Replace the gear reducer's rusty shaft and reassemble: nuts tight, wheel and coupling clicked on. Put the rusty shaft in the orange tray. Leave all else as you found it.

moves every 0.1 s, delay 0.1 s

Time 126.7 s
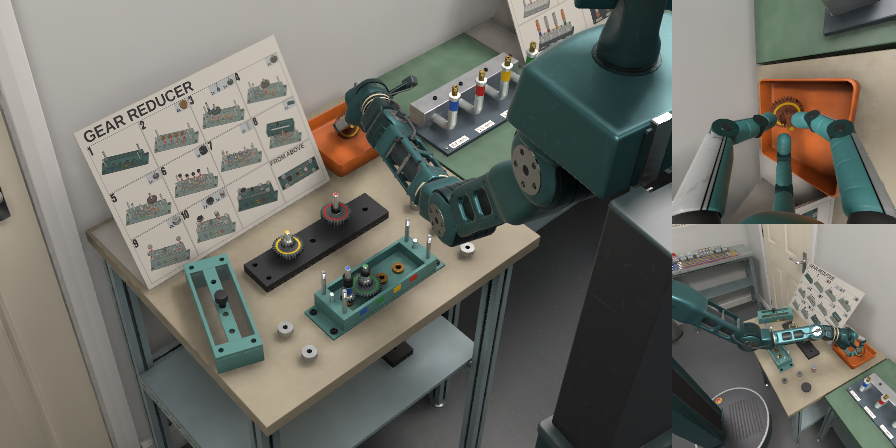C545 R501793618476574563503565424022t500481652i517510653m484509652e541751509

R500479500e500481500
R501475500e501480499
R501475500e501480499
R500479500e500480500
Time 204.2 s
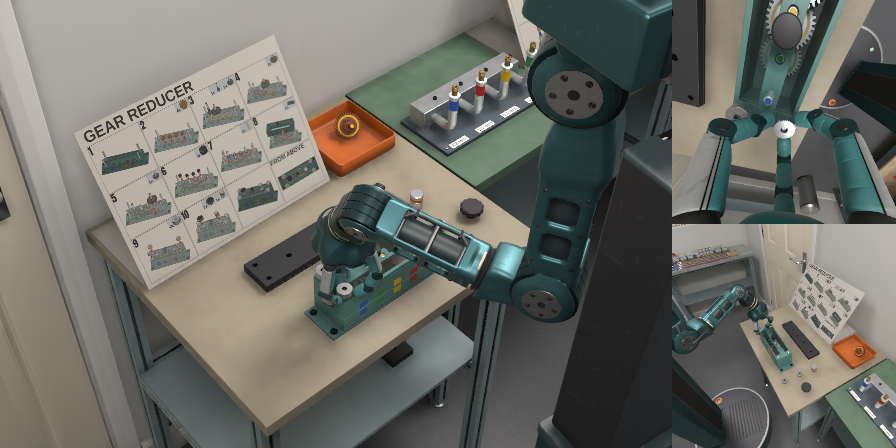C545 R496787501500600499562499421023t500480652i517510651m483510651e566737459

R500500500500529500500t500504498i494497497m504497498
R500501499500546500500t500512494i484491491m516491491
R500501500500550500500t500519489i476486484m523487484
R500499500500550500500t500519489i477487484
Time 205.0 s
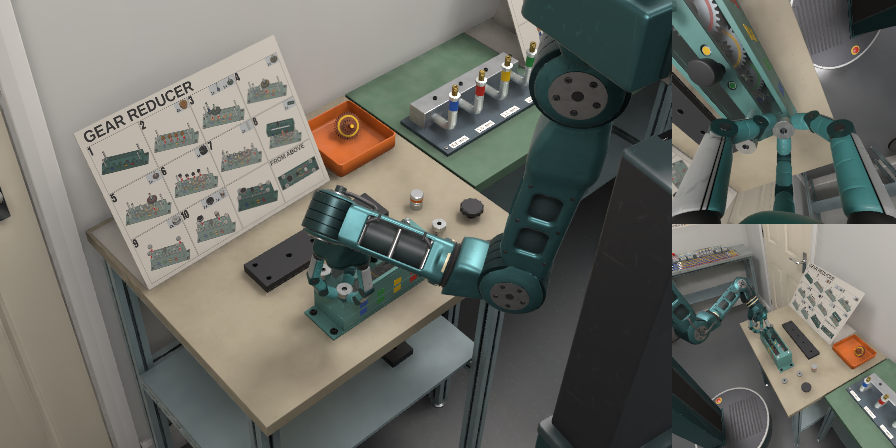C545 R496787501499600500453500412019t500481651i515509651m485509651e549736465

Rt500499500i500500499m500500499
R500499500499502500500i500500499m499500500
Rt500499499i501500499m499501499
Rt500499499i501501500m499501500
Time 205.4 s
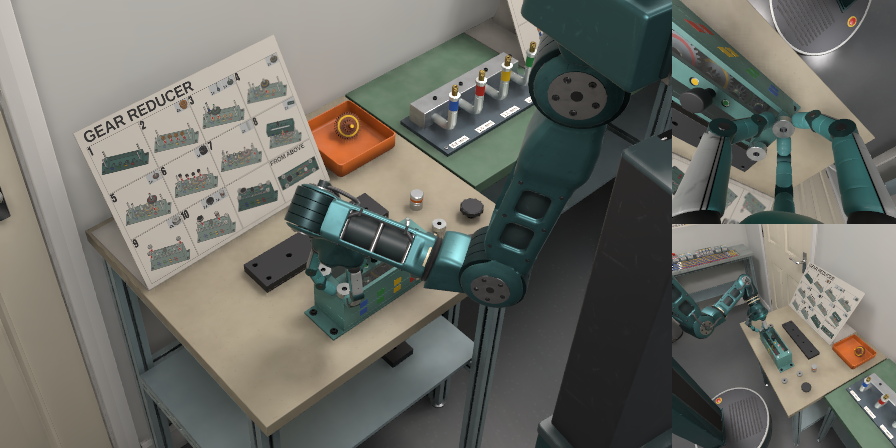C545 R496787501500600500439500421024t500479652i517510651m483510651e548736466

Rt500496500i504502500m496503500
Rt500495501i505503501m494503501
hold
hold
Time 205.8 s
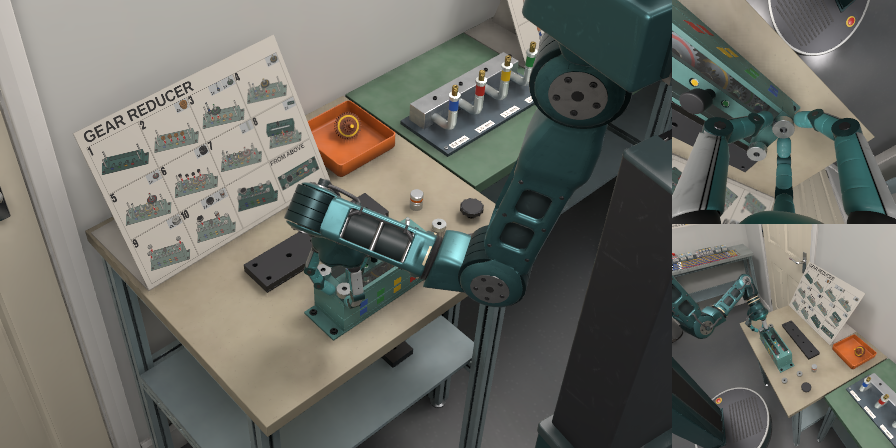C545 R496787501500600500439500421033t500475652i521512652m479512652e548736466

Rt500499500i502501501
Rt500499500
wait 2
R505493505
R510484511
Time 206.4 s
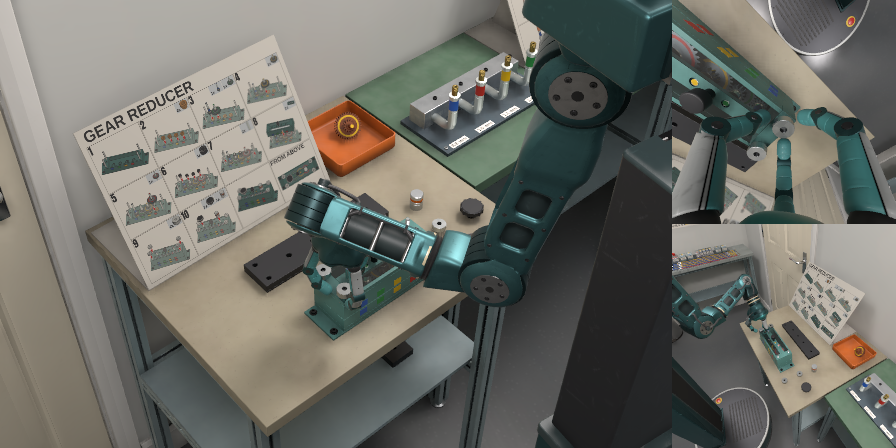C545 R496787501500600500439500421037t500473652i523514653m477513652e548736466

R518477521500499500500
R525474531500497500500t500501500i499499500m501500501
R529481537500497500500t500504499i495497498m504498499
R531491539500497499500t500501500i499499500m501500500
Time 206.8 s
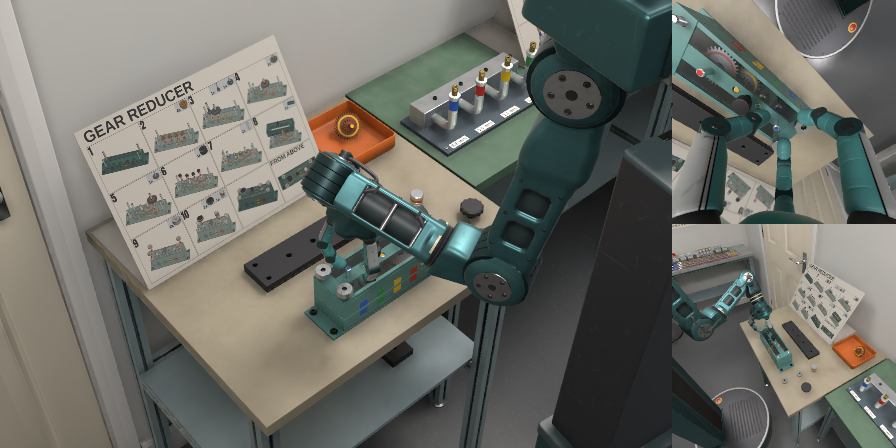C545 R505776512499600499441499419037t500473652i523513653m477513652e551736468

R532498540501496499500
R532500541501495500500
R532500541501495500500
R532501541501495500500
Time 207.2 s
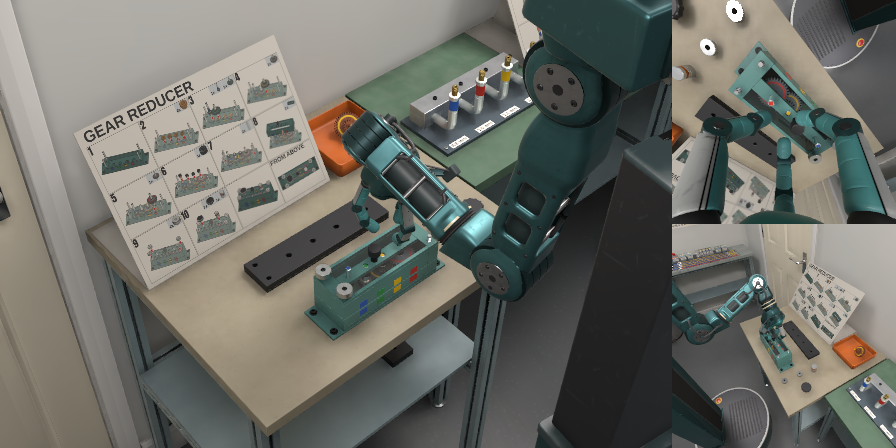C545 R518775530499600499446499416034t500474652i522513653m478513652e553736470

R532504541501495500500
R532509540501496499500
R530521538501496499500
R526532534501495500500
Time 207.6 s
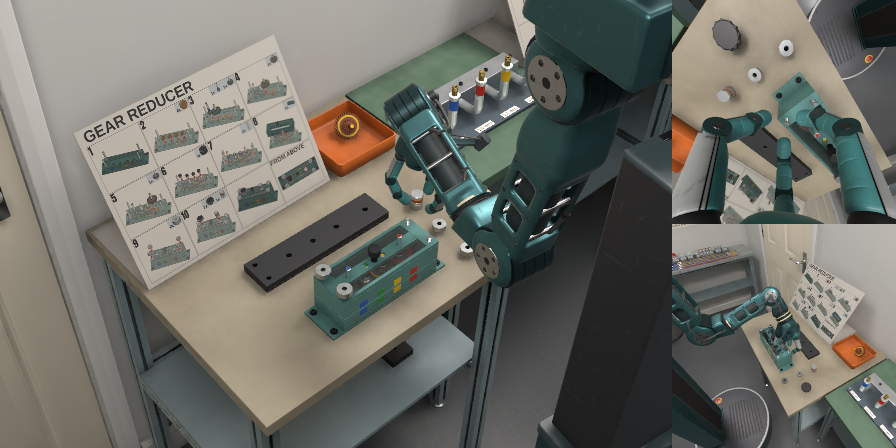C545 R533778548500600499452499412035t500474652i522513653m478513652e554735476

R518537524501496500500
R511538515501496500500
R504534506501497500500
R500528501501498500500
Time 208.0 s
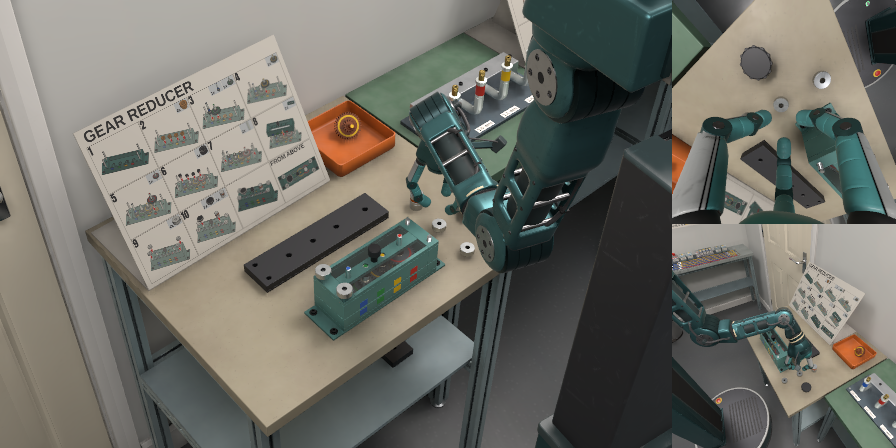C545 R540792557500600499457499410035t500474652i522513653m478513652e555735480

R499519500501498500500
R499512500
hold
hold
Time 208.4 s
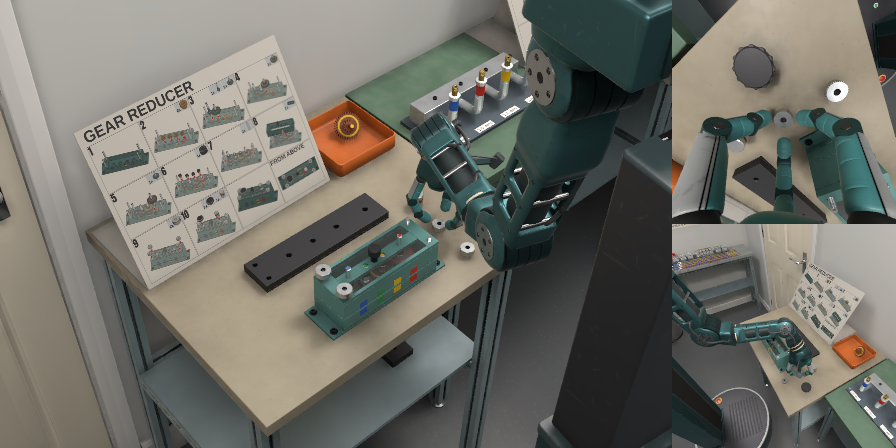C545 R540801557500600499460499409035t500474652i522513653m478513652e555734480

R500500499
hold
hold
hold
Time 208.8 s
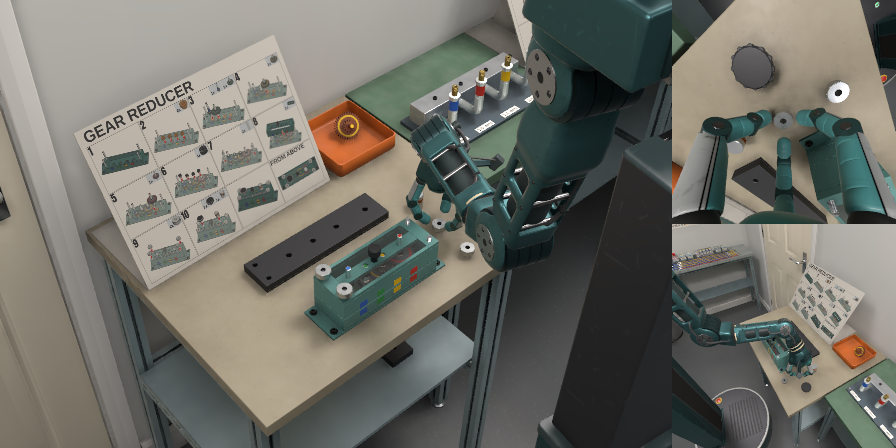C545 R540801557500600500460500409035t500474652i522513653m478513652e555735480

R500507500
R500513500t500502500i497498500m502499500
R500512500t500508500i493496500m507496500
R500509499t500510500i495497500m509495500
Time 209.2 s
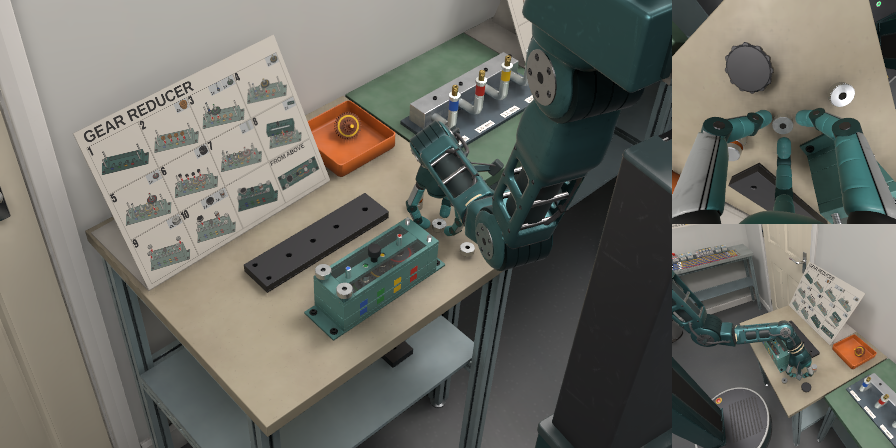C545 R540805557500600499460499409030t500477652i520511653m480512652e555734480

Rt500505500i495497500m504498500
Rt500501499i498499499
Rt500508496i488493494m510494494
R500501500t500516492i480488488m520489488
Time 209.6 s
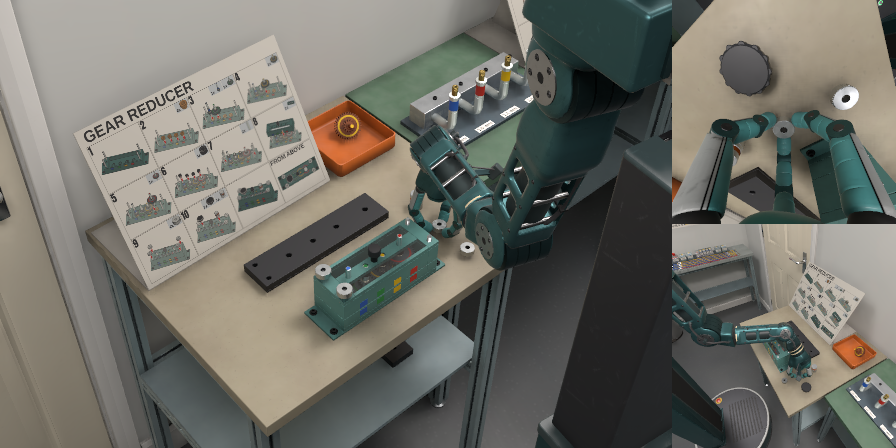C545 R540806557500600500460500409022t500481652i516509652m483510652e555734480

Rt500515493i481489489m519489489
hold
R500499500
R500493500501499500500m517490490
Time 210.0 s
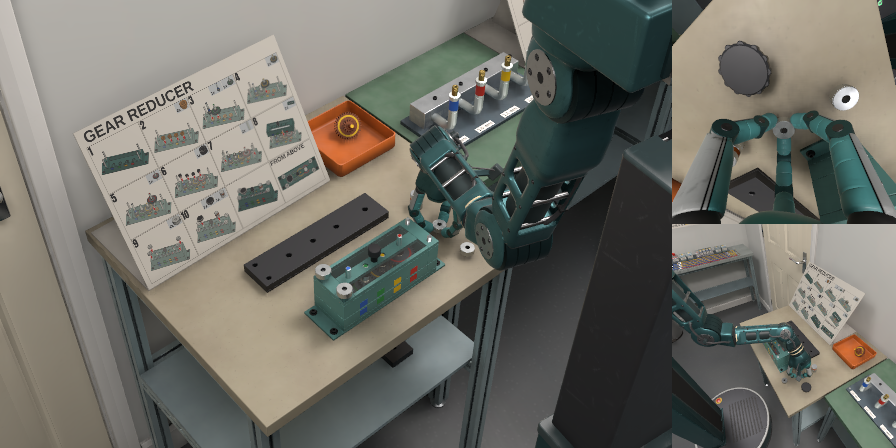C545 R540807557500600500460500409020t500482652i515509652m484509652e555734480

R500486500501497500500
R499477500500495500500
R498470498499494500500
R494467494500493500500
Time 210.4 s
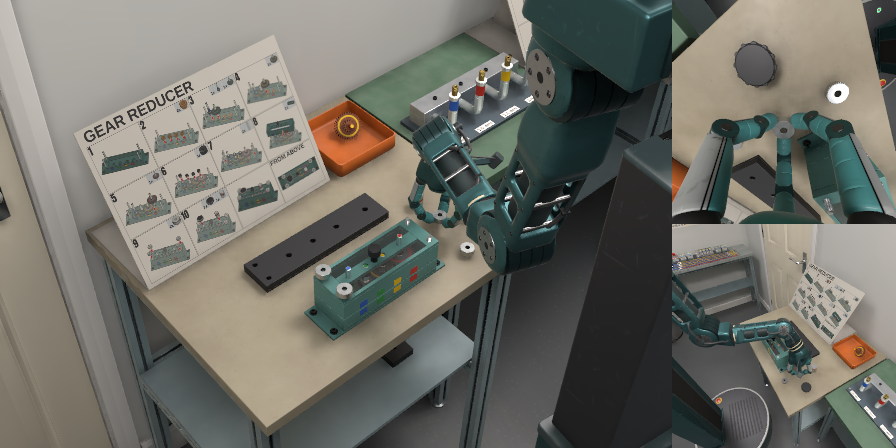C545 R539797556500600500466500406020t500482652i515509652m484509652e556735478

R488467489500492500500t500516492i480488488m520488488
R481469481499491500500t500518491i478487486m522487486
R475472476499491500500t500520489i475486483m525486484
R474482476500492500500
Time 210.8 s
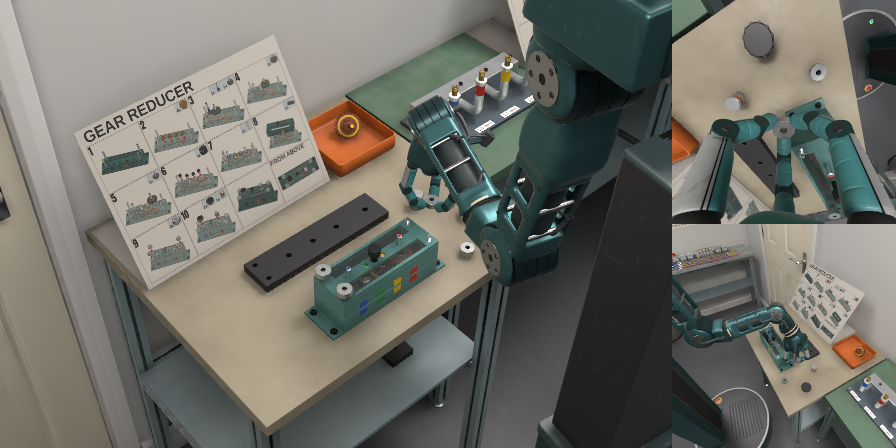C545 R533785550500600500477500403019t500482652i515509652m484509652e556736474

R476493479500493500500
R483502484499495500500
R490506490499497501500t500514493i482490489m518489489
R495505496t500513494i483490490m517490490
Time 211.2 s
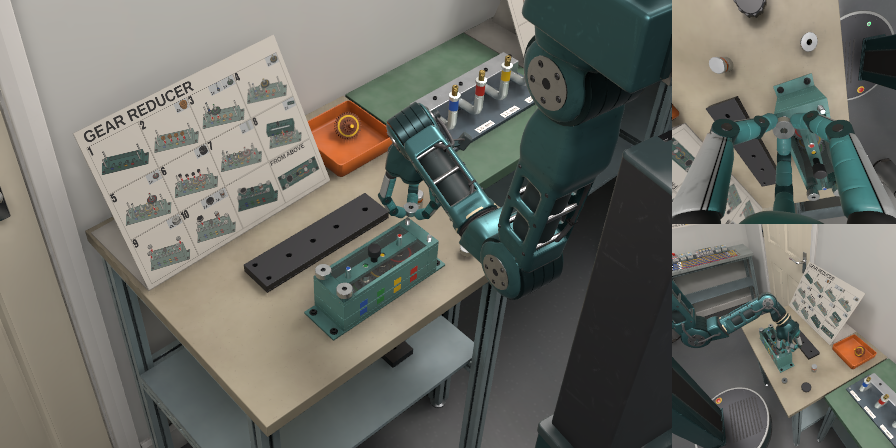C545 R524782542500600500486501401019t500482652i515509652m484509652e556736470

hold
hold
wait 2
R500500501
R499501502
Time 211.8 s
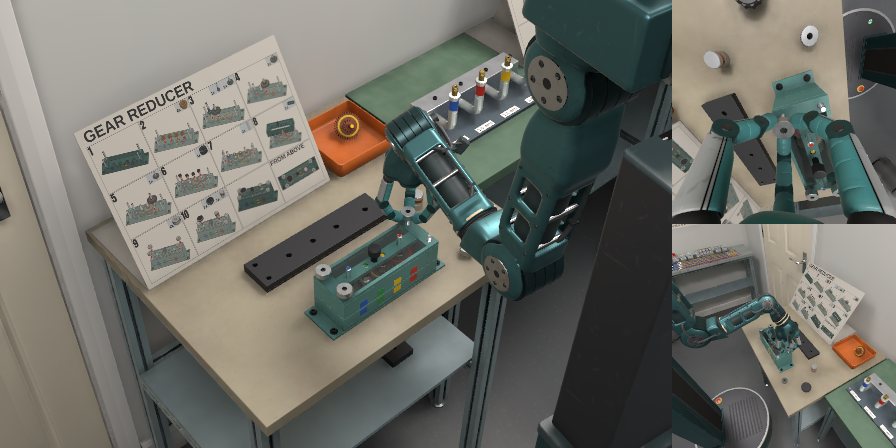C545 R523783541499600500486500401019t500482652i515509652m484509652e557736469

R499503501
R500506500
R500507500
R500506499500503500500t500515493i481489489m518489489
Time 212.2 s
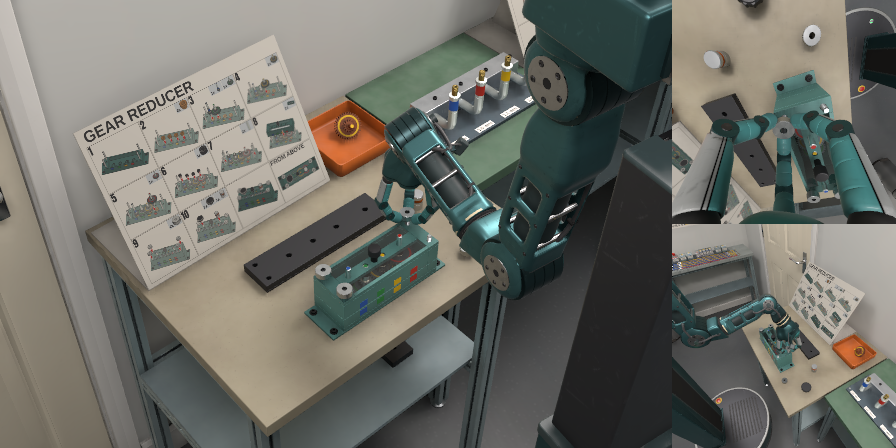C545 R523785542500600500486500401019t500482652i515509652m484509652e557736469

R499503500500522500500t500514493i483490490m517489490
R499502500499543500500t500515493i481489489m518489490
R499502500499553500500t500517491i479488487m520487487
R499501500500551499500t500519490i477486485m523486485
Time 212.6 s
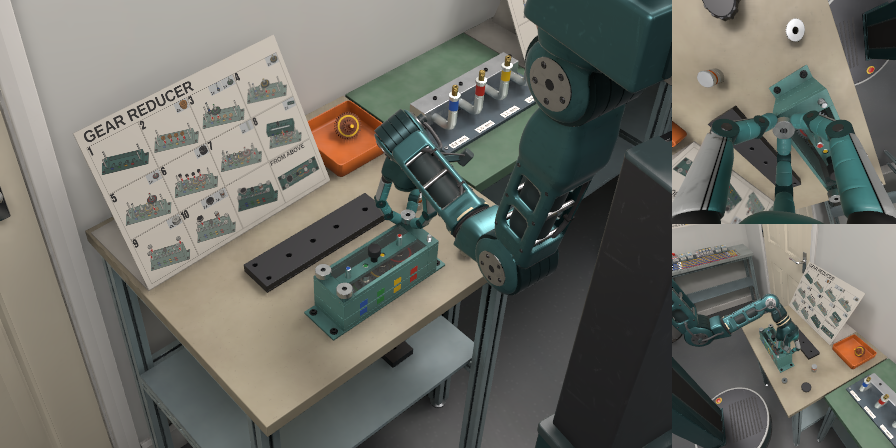C545 R524786542499600500447499415019t500482652i515509652m484509652e552735475

R499501500500532499500t500520489i476486483m524485484
R499501500500512500500m524485484
Rm524485484
hold
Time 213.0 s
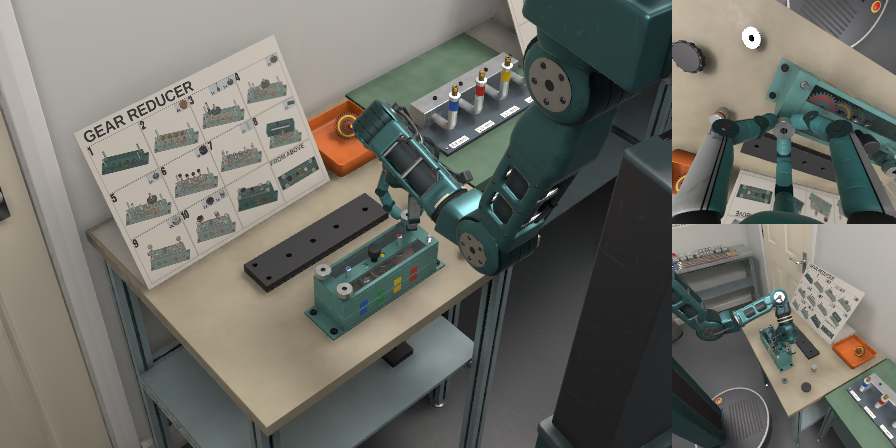C545 R524786542499600501418500442019t500482652i515509651m484509651e549734479

Rt500515492i481489489m518489489
Rt500505498i493496497m507496497
Rt500499500i501500500m499500500
Rt500499500
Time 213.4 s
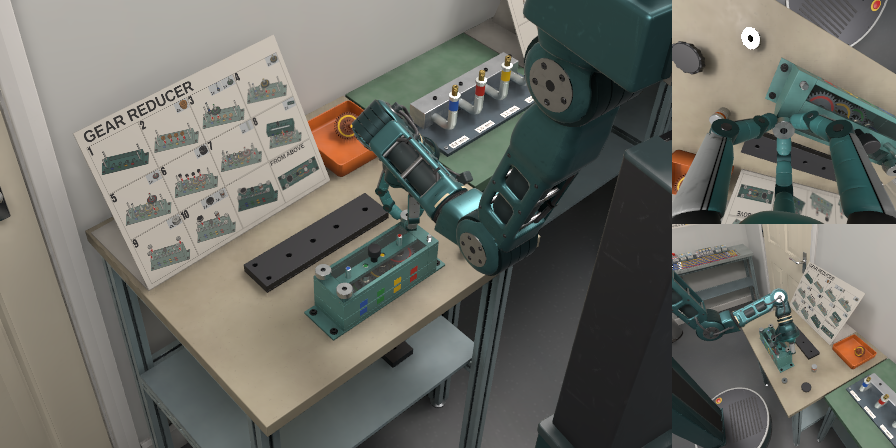C545 R523786542499600501418500442023t500480652i517510652m483510652e549734479

Rt500499500i501501500m499501500
Rt500498500i501501500m498501500
Rt500498500i502501500m497501500
Rm498501500
hold
